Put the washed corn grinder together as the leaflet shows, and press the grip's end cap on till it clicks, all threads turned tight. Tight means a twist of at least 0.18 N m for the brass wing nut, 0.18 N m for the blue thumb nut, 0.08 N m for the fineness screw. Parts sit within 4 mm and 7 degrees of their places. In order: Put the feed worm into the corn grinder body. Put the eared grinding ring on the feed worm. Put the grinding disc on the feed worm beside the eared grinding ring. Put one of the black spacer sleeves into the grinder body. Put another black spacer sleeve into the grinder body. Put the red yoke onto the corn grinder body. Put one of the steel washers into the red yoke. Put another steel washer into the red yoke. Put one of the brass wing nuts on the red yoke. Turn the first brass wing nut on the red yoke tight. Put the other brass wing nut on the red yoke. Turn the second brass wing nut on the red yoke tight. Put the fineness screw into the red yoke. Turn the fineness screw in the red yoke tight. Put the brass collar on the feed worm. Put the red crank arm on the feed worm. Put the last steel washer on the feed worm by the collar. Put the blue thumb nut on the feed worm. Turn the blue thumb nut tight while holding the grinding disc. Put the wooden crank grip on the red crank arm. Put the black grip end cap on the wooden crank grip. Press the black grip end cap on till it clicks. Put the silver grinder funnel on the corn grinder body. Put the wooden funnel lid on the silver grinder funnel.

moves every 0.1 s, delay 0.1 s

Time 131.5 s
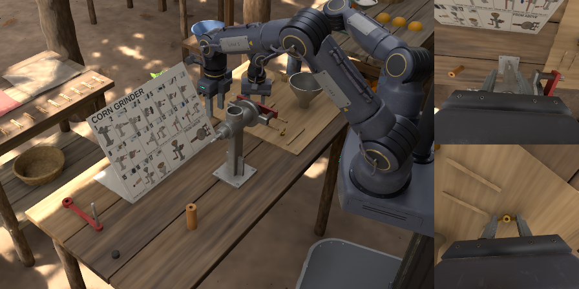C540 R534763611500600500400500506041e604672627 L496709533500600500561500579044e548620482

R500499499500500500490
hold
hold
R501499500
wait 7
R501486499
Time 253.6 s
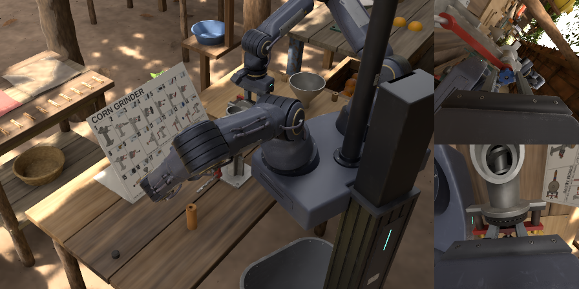C540 R526716543500600500421500562030e581632594 L495714504562500579450423539041e491652423

L502499500468500461500e485483521
L501500500467500459500
L501500499468500459500
L501499499467500459500e487489521
L502499500467500459500
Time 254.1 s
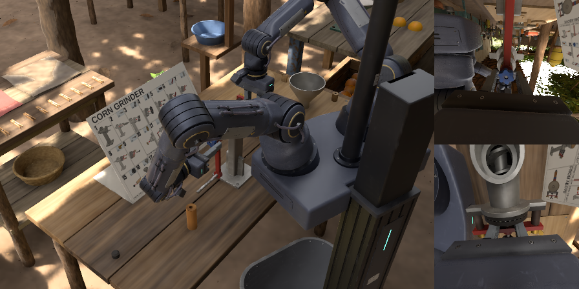C540 R526716543500600500421500562030e581632594 L495714504562500578422506562041e484643434

L502499500467500459500
L502499500467500458500e490493519
L501499500467500459500
L502499500467500459500
L502500500467500459500e492497516
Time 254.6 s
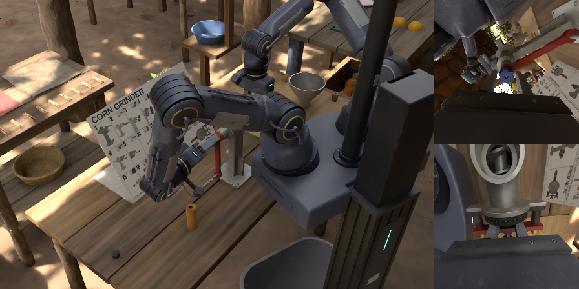C540 R526716543500600500421500562030e581632594 L495714504562500578460586531041e478639445

L502500500467500458500
L501499499467500458500
L501499500467500459500
L502499500469500462460e494498514
L502499500480500476500
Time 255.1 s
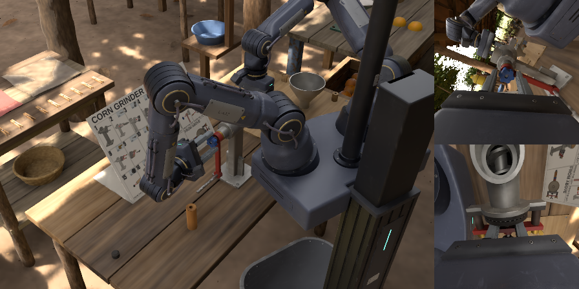C540 R526716543500600500421500562030e581632594 L495714504562500579534590473041e474637454

L501499499493500492500
hold
hold
hold
hold
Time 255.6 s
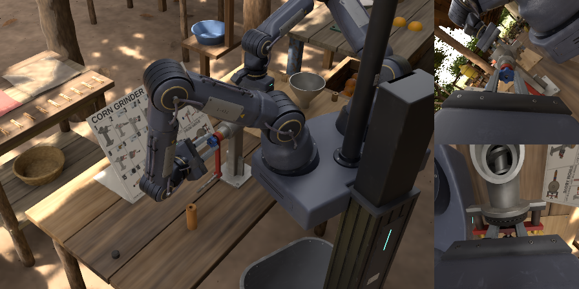C540 R526716543500600500421500562030e581632594 L495714504562500579546581463030e473636456

hold
hold
L502499500
L503499500
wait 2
L503499500514501517500
L503499500529501535500
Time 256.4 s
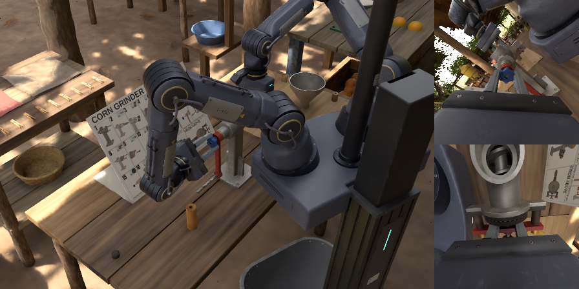C540 R526716543500600500421500562030e581632594 L495714504562500579544583465030e473636456

L503499500535500543500e507504481
L503499500535500543500
L503499500535500543500
L503499500535500543500e508507480
L503499500536500544500
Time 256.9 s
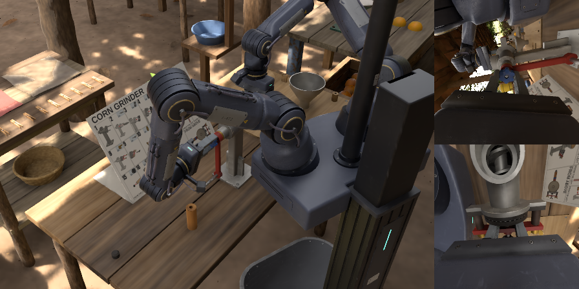C540 R526716543500600500421500562030e581632594 L495714504562501578469592524030e477637448

L502499500535500544500e510509478
L502500501535500543500
L502500501535500543500
L502500501535500543500e511512478
L502500501534500543500
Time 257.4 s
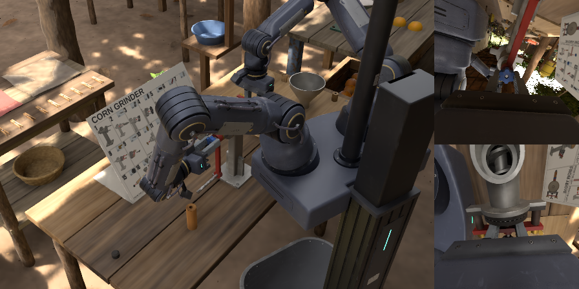C540 R526716543500600500421500562030e581632594 L495713504562500578423514562030e482641438

L502500501534499543500e515515476
L502500501535499544500
L502500501535499543500
L502500501535499543500e511516482
L502500501535499543500e506509491
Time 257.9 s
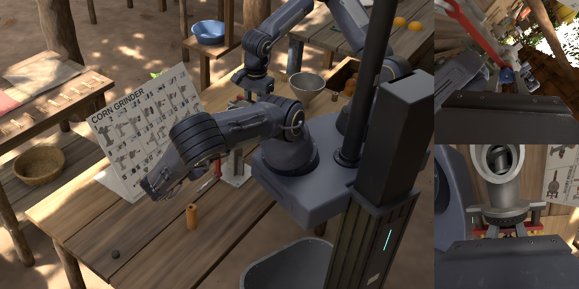C540 R526716543500600500421500562030e581632594 L495714504562500578450423540030e489649426

L501499501532500540511e503506495
L501499501521500526500
L501499501508499509500
L502499501502499501500
hold
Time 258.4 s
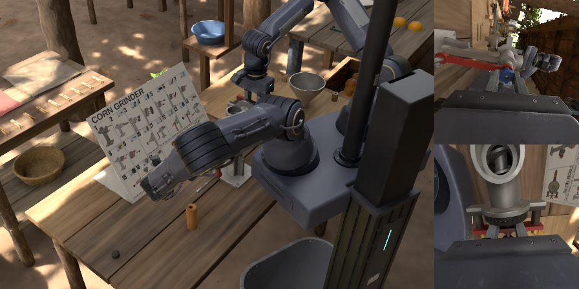C540 R526716543500600500421500562030e581632594 L495714504562500578492401507032e492652422

hold
L501500500498500497500
L501500500486500483500
L501499500474500468500
L501499500468500460500
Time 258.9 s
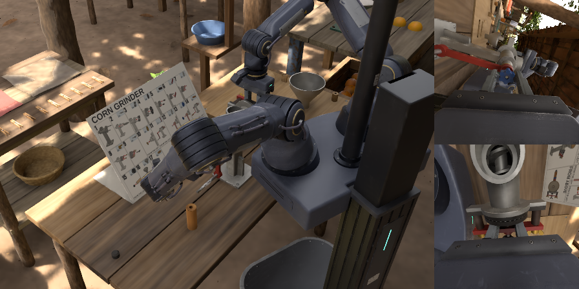C540 R526716543500600500421500562030e581632594 L496714504562500579475405520041e490651424

L501499499467500459500
L502499499467500459500
L502499500468500459500e488490519
L502500500468500460500
L501500500467500459500
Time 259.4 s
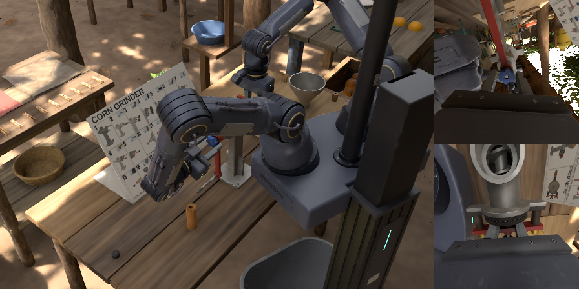C540 R526716543500600500421500562030e581632594 L496714504562500579424473559041e483642436

L501499500467500458500
L501499500468500459500e491495517
L502499499468500459500
L502499499467501459500
L502499500467501459500e492496517
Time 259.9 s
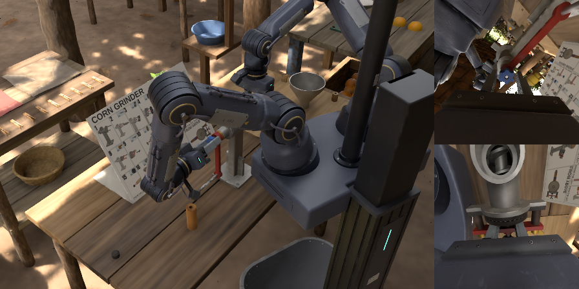C540 R526716543500600500421500562030e581632594 L496714504562500579441566547041e477638447

L502500500467500459500
L501500500467500459500
L501499500469500462460
L501499500480500476500
hold
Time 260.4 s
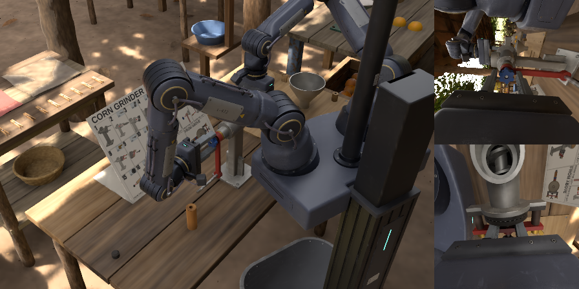C540 R526716543500600500421500562030e581632594 L495714504562500578505600496041e473636456

L502499499499500499500
hold
hold
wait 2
L502499500515500518500e504502489
L502499500529500536500
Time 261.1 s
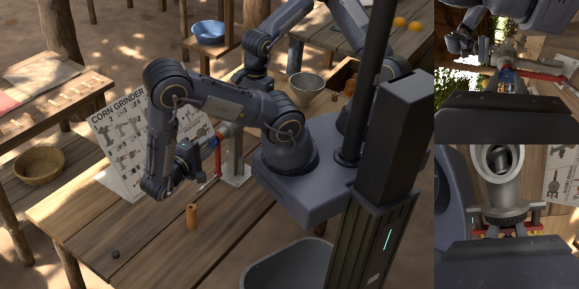C540 R526716543500600500421500562030e581632594 L495714504562500579508599493030e473636457

L502499500535500544500
L502499500536500544500e507505480
L502499500536500545500
L502499500536500544500
L502499500536500544500e509508479
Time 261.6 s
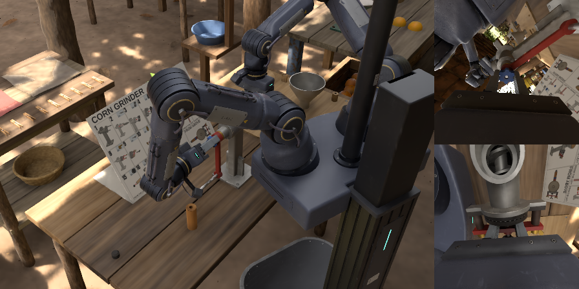C540 R526716543500600500421500562030e581632594 L495714504562501578441566547030e477637448

L502499500535500544500
L502499500535500543500
L501500500536500544500e511512477
L501499500536500544500
L501499500536499544500
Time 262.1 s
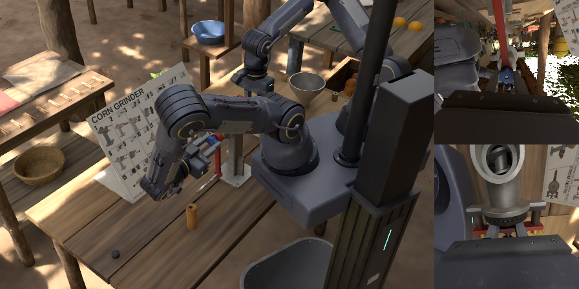C540 R526716543500600500421500562030e581632594 L496714504563500578426468559030e482641437

L501499501536499544500e515516475
L501499501536499544500
L501499501536499544500
L501499501536500543500e511516483
L501499501536500543500e505510491
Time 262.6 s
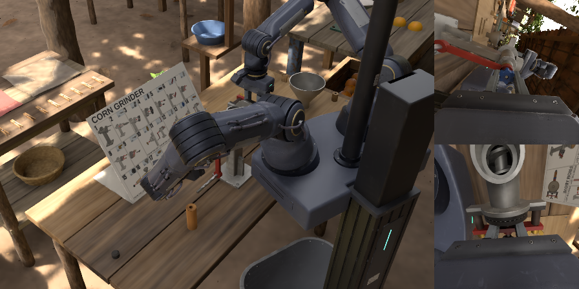C540 R526716543500600500421500562030e581632594 L496714504562501578486402512030e490649425

L501499500534500540511e501504497
L501499500522500526500e499502500
L501499500508500509500
hold
hold
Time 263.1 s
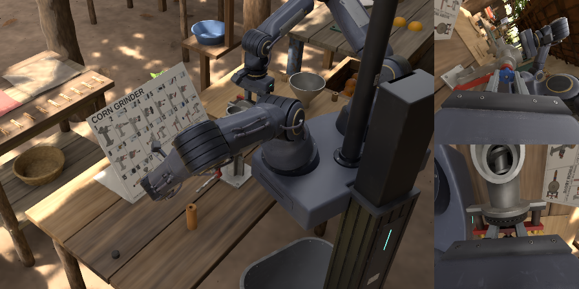C540 R526716543500600500421500562030e581632594 L496714504562501578540414469041e492652423

L502499500
L502499500498500497500
L502499500485500482500
L501499500472500465500
L501499500466500457500
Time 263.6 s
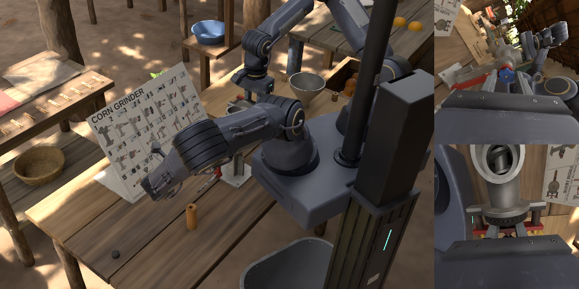C540 R526716543500600500421500562030e581632594 L496714504562500578530408476041e490650424

L501500500465500455500
L502500500465500456500
L502499500465500456500
L502499500465500457500e490490520
L501499499464500456500
